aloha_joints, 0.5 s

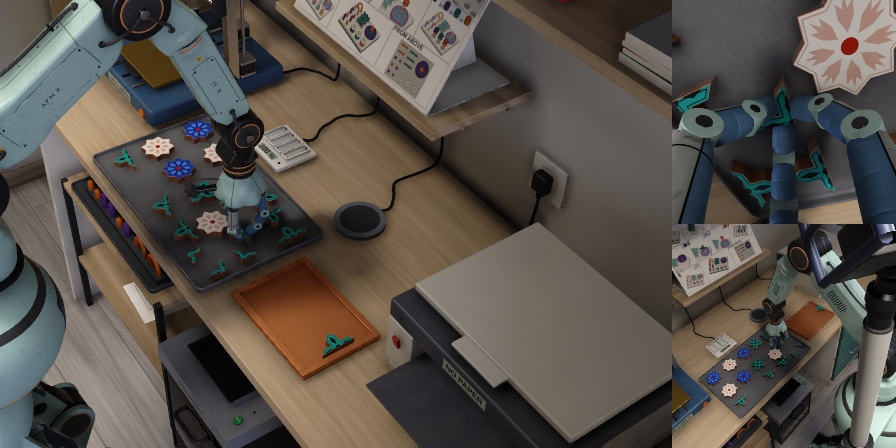R joints 2 41 109 1 23 -42, 449 -13 23, -1 0 -100, 77 64 0, 11, tips 0 -14 148, 12 7 148, -12 7 148. Torso joints 288. Base. Camera -239 -1265 1372, 43 59 -68, 82 -57 3
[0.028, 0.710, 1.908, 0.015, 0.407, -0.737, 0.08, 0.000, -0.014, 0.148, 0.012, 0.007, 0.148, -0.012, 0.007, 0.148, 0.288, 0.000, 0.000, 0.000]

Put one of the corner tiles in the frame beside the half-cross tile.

[0.028, 0.678, 1.916, 0.014, 0.431, -0.736, 0.00, 0.000, -0.010, 0.144, 0.006, 0.003, 0.144, -0.007, 0.004, 0.144, 0.288, 0.000, 0.000, 0.000]
